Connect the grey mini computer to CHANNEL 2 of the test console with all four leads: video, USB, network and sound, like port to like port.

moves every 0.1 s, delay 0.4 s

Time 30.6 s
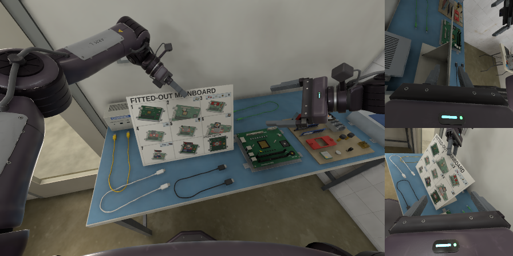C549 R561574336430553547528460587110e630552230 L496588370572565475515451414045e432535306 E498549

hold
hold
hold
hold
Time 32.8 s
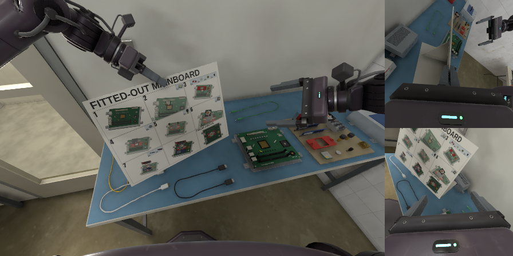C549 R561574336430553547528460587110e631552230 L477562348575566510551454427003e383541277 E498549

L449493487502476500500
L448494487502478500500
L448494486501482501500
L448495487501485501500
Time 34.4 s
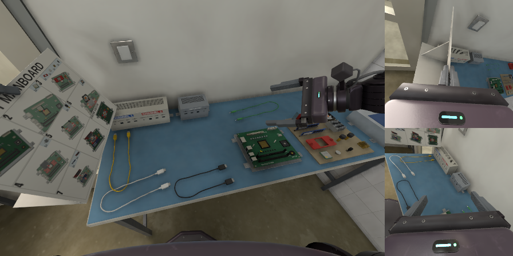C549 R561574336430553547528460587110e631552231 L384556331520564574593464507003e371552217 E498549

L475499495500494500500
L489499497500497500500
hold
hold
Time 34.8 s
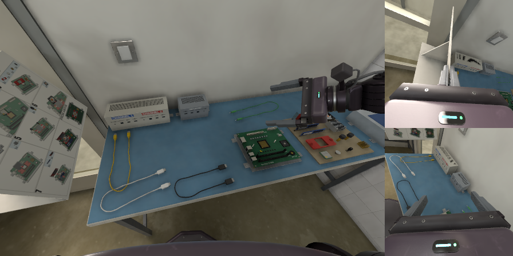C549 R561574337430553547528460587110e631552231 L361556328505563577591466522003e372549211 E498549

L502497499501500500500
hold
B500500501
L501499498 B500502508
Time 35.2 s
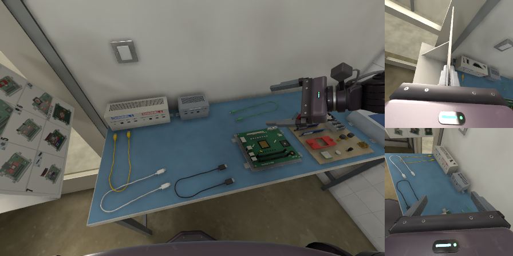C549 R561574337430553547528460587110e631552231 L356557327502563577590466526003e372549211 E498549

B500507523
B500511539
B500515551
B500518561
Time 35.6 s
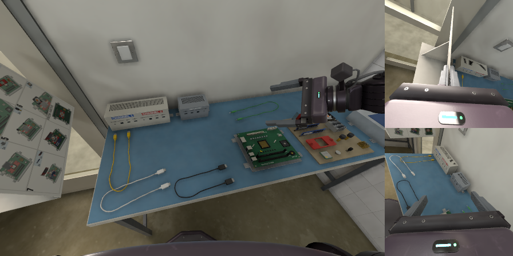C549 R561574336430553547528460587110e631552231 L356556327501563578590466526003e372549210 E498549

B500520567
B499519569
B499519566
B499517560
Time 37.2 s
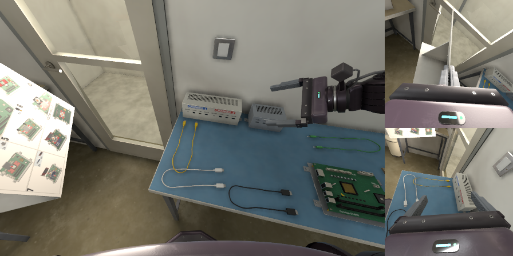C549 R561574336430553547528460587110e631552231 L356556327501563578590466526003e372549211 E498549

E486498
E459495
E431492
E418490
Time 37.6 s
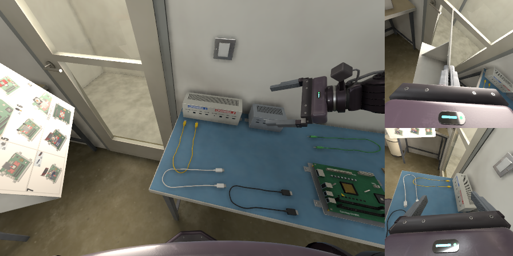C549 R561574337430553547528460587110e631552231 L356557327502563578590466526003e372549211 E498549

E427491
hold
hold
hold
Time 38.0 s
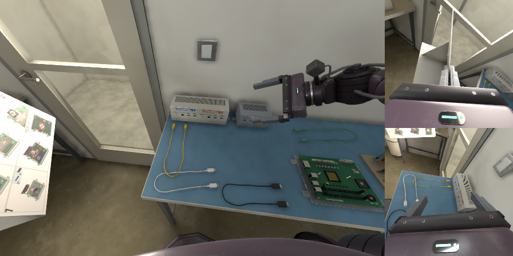C547 R540574346422553533511460591110e629553255 L341557298487563576584466543003e378549187 E487547

hold
hold
hold
hold
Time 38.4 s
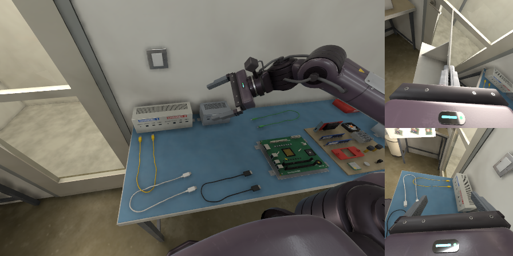C546 R516575351417553517493460591110e621553280 L330557264472563572574466559003e390550163 E475546

R492508501498506499460
R481518503495512498460
R472526505493517498460
R466530507492522499500
R464532507492524499500
R465532506493524500460
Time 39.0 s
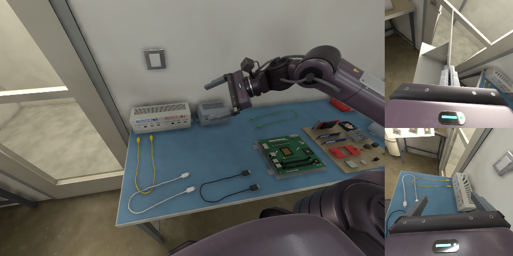C546 R513577352419555520497462592110e620553283 L330557264471563572573466559003e390550163 E475546

R465532506494524501460
R465532506494524502460
R465533507495524503471
R465532507496525504500e446510544
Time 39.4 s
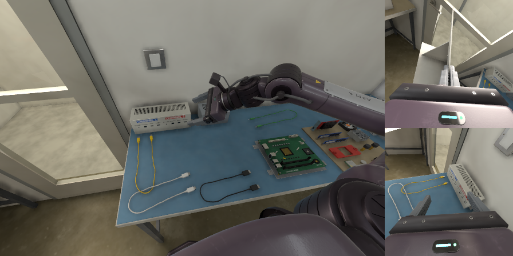C546 R498591356429560538527473593077e613553298 L330558264471563572573466559003e390550163 E475546

R466532506496525504500
R466531506497525504500
R466532506498525505500
R466531506500524507500
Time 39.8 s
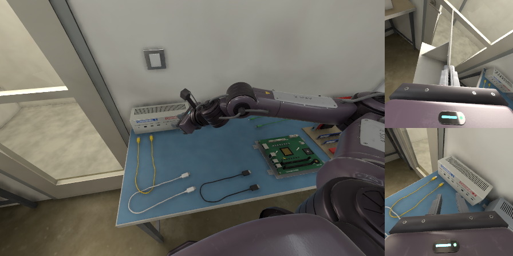C546 R482606359444561556559483579027e594557318 L330558264471563572573466559003e390550163 E475546

R466531506501524507500
R467531505501523507500
R475531505501517506500
R484530507501511504500
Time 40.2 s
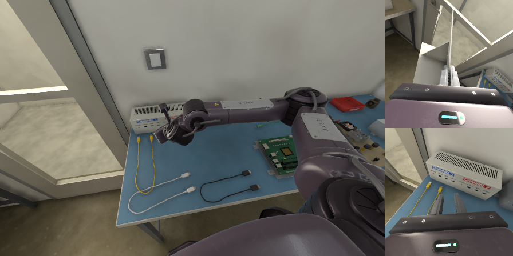C546 R466619362463560571585491552027e566567329 L330558263472563572573466559003e391550163 E475546

R493523507501506502500
R499515505
R502506503500500501500
hold
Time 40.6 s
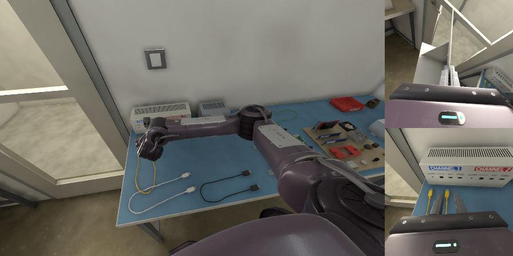C546 R454633365480557580597499525027e545578328 L331558263472563572573466559003e391550162 E475546

hold
R501500499
hold
hold
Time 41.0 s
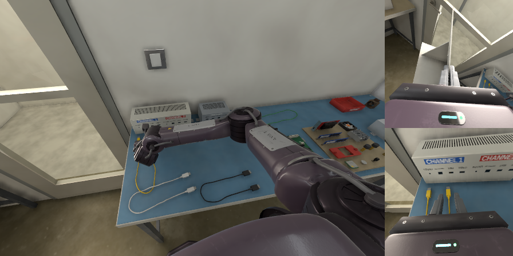C546 R452639367482556581598500522027e543578328 L331557263471563572573466559003e391550162 E475546

hold
hold
hold
R503498499
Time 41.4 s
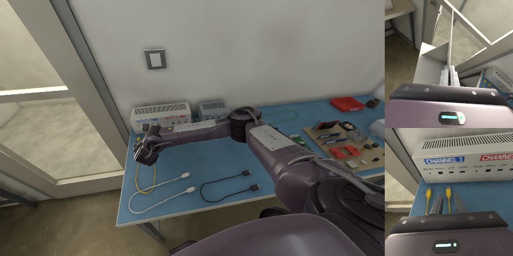C546 R452639367481556581598500522027e543578328 L331557263471563572573466559003e391550162 E475546

hold
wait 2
R499506509
R496513518
R495513518
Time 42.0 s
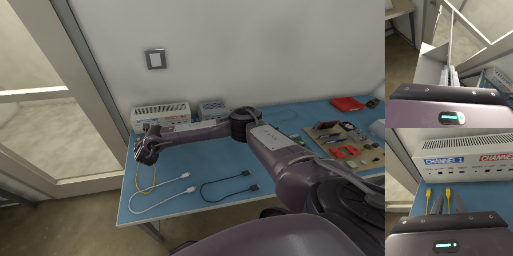C546 R452639367481556581598500522027e543578328 L331557263472563572573466559003e391550163 E475546

R497512512
R499509509
R500506505
R501503502
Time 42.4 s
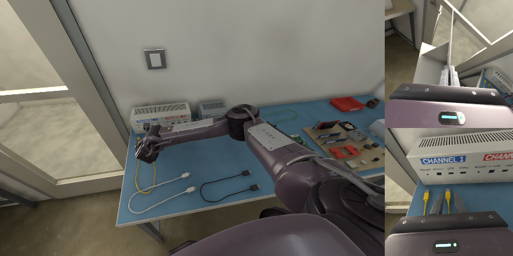C546 R450644373482556581598500522027e540576328 L331557263471563572573466559003e391550162 E475546

hold
hold
R501499500500500500473
hold
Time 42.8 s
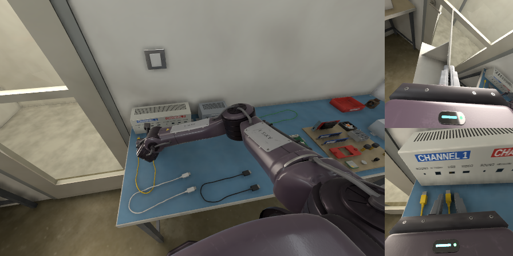C546 R450647376482556581598500522027e538575328 L331557263472563572573466559003e391550162 E475546

hold
hold
R502499499
hold
hold
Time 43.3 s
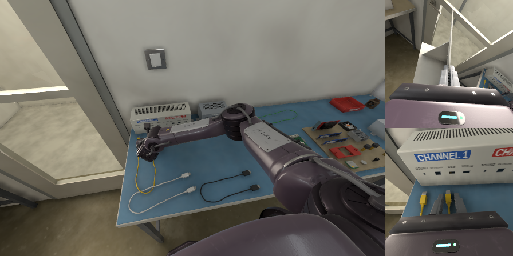C546 R450647376482556581598500522016e538575328 L331557263471563572573466559003e391550162 E475546

hold
R502493494
R504486489
R509476487
R514468488
R524463494
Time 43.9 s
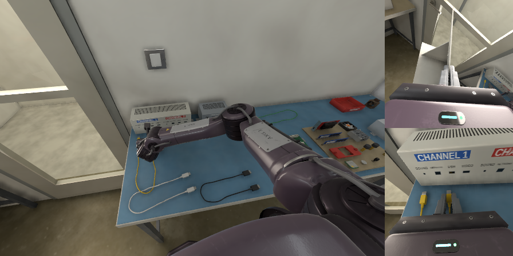C546 R450647376482556581598500522013e539575328 L331557263472563572573466559003e391550162 E475546

R534461501500501500500
R541464505
R545469507500502500500
R548478507
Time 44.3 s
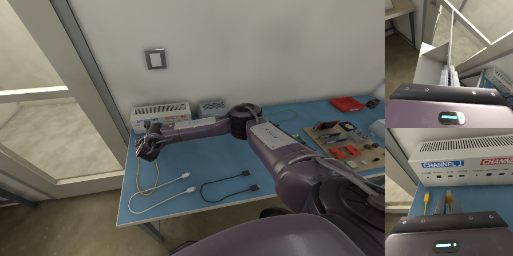C546 R454636371481556581597500523013e548576329 L331557263472563572573466559003e391550162 E475546

R552485507
R554491507501501499500
R554495507
R554498507500501500500
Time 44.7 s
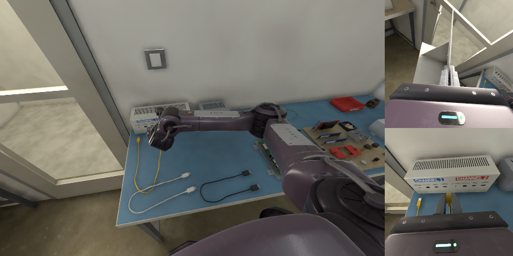C546 R471621372482556581598501521013e565575327 L331557263471563572573466559003e391550162 E475546

R554500507
R553504508500501500500
R552506510
R550509512500501501500
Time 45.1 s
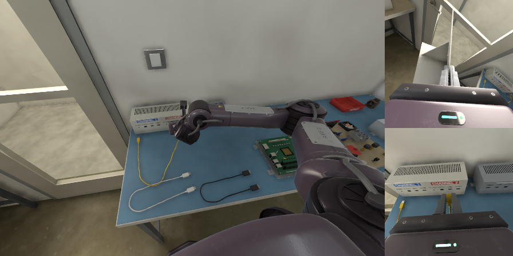C546 R495618375484556581598499520013e588567320 L330557263471563572573466559003e390550162 E475546

R547512513
R543516514
R541519516500501500500
R538521517
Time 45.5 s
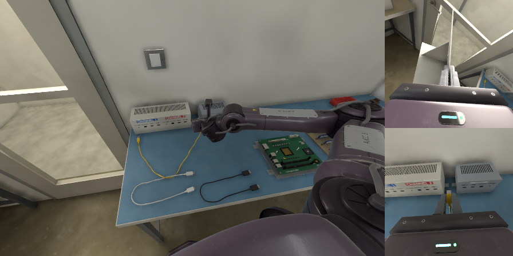C546 R517620379485556582598499518013e607560306 L330557263471563572573466559003e390550163 E475546

R532520517501501500500
R519517516
R507513514
R501508510
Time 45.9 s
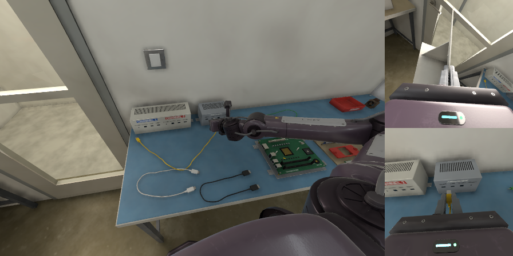C546 R536628386486556581599500517013e613559297 L330557264471563572573466559003e390550163 E475546

R500505507
hold
R501500500
hold
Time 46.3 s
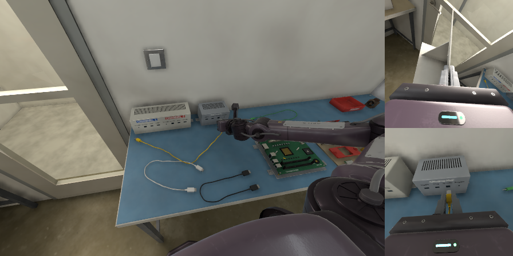C546 R542635392487556582599500516013e612560299 L330557264471563572573466559003e390550163 E475546

hold
hold
hold
R499501504501500500500
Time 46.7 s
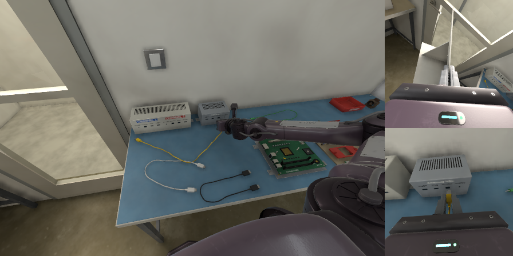C546 R542636394487556582599500516013e612561299 L330557263471563572573466559003e390550163 E475546

R497502508502499501500
R498501507
R500500504501500500500
R500499503
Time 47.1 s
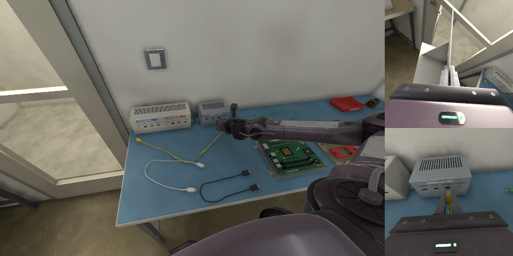C546 R542636395487555582599500516013e611561300 L330557264471563572573466559003e390550163 E475546

R500500504
R500500507
R499500510e494498508
R499500513e493498509
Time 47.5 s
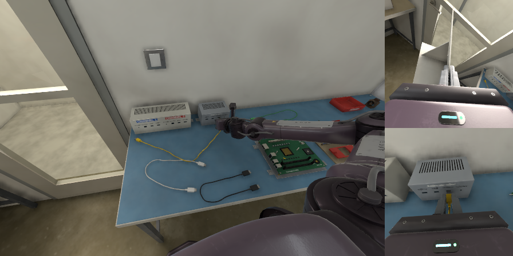C546 R541637397486554583599500517013e610562301 L330557264471563572573466559003e390550163 E475546

R499500515e494502507
hold
hold
R500500506
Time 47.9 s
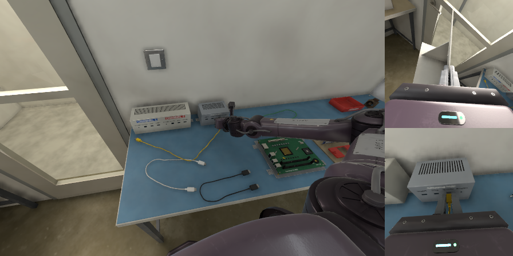C546 R540637400486555582599500517013e608562305 L330557264471563572573466559003e390550164 E475546

R501500501
R501500499
R501500498
R501500498
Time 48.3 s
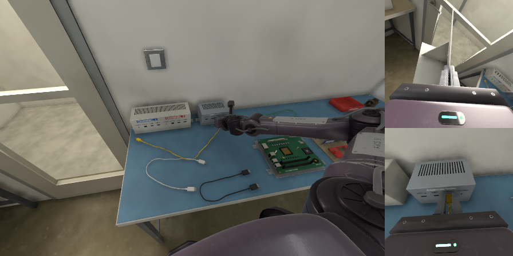C546 R541637401486555583599499517013e608562305 L330557264471563572573466559003e390550164 E475546

hold
hold
hold
R501500498500500500510
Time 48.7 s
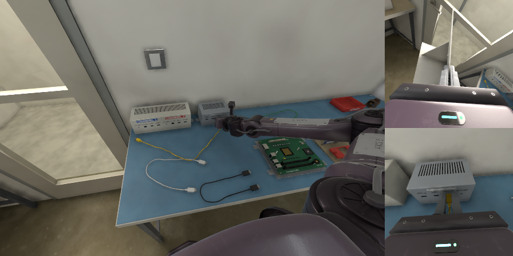C546 R541637400486554583599500516013e609562303 L330557264471563572573466559003e390550163 E475546

R501500498500500500507
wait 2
R502498499
R502492494
R502485489499500501509
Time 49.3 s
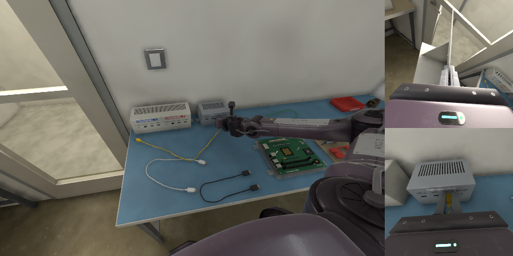C546 R541637399486554583599500516021e609562303 L330557263471563572573466559003e390550162 E475546

R500481483497503503500
R498481480493508505500
R494488479488514509500
R490493480485519512500
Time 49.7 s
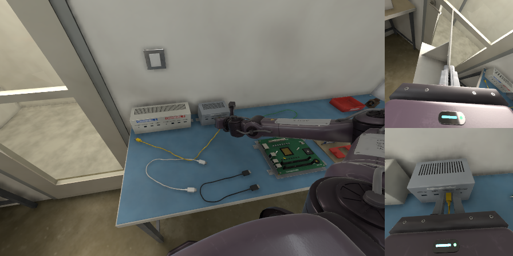C546 R541635397486554583599500516020e611560301 L330557263471563572573466559003e390550162 E475546

R489497481484521512500
R490498481484523511500
R489499479484525510500
R487500476485525509500
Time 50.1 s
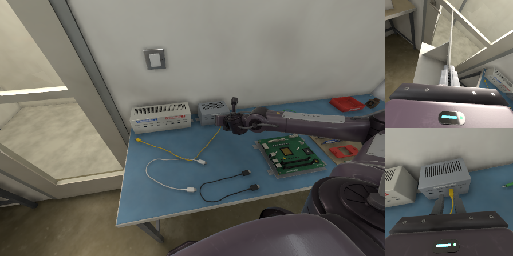C546 R539628389492563577599512501029e610559302 L330557264471563572573466559003e390550163 E475546

R487500475488524507500e465498529
R486500475489521506500e465483525
R484500475490521505500e462466525
R484501473490523504500e456455522 Le498500502
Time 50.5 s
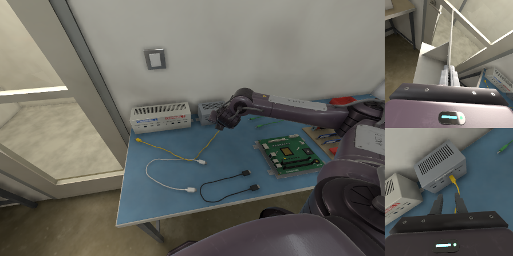C546 R533628380504579562590524463029e599560313 L330557263471563572573466559003e390550163 E475546

R484501471490525503500e454455517
R485500471490527502500e453464512
R485499471490529501500e453473509
R486500472491529500500e455479506
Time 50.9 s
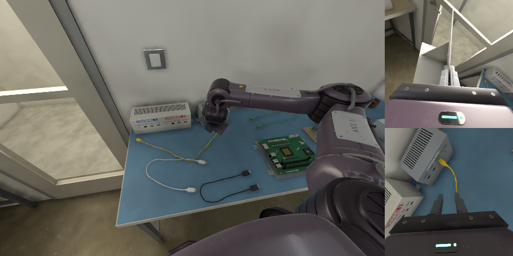C546 R526629369513588546570524433029e584548324 L330558263471563572573466559003e390550162 E475546

R487501474492529499500e458481502
R488501476492529498500e459482499
R489500478493528497500e460485497
R488501478494528495500e459489496
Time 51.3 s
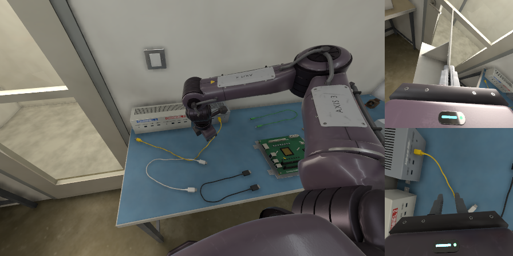C546 R519628357526593525536514408029e565534328 L330558263472563572573466559003e391550163 E475546

R489504477494527494500e460494495
R493511481496520495500e469501497
R498517487498512497500e481510501
R502518493499505499500
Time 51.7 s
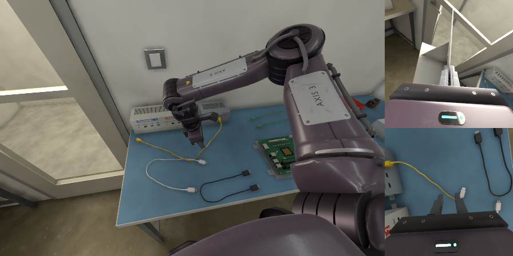C546 R513629347535594501493504400029e548527327 L331557263471563572573466559003e390550163 E475546

R503514497499501500500
R502507499
hold
hold
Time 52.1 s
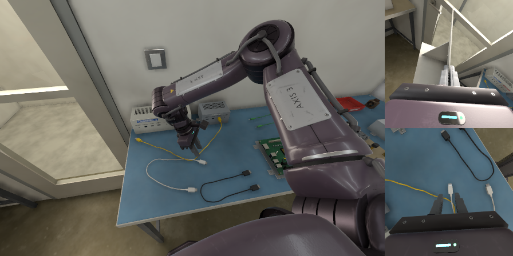C546 R510634341540591486467500406029e540530327 L331558263472563572573466559003e391550163 E475546

hold
hold
R503501500
R507511498500499500500
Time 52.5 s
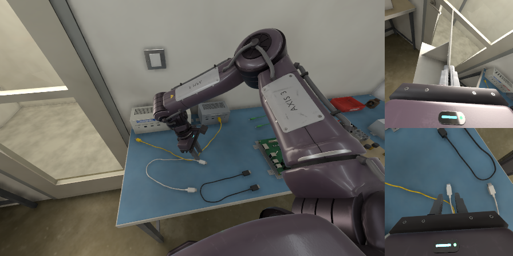C546 R510637340540591486467500406029e539531328 L331557263471563572573466559003e391550162 E475546

R511521495500497500500
R510521496
R508517497
R506513498501499500500
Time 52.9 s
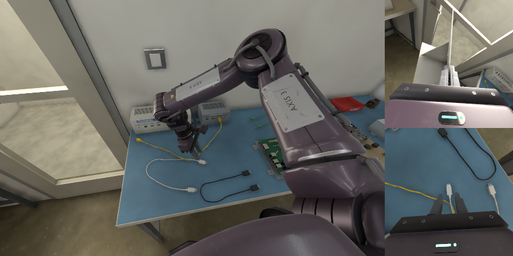C546 R511639340540591486468500405029e540532328 L331557263471563572573466559003e391550163 E475546

R504509498
R502504498
R502501499
hold
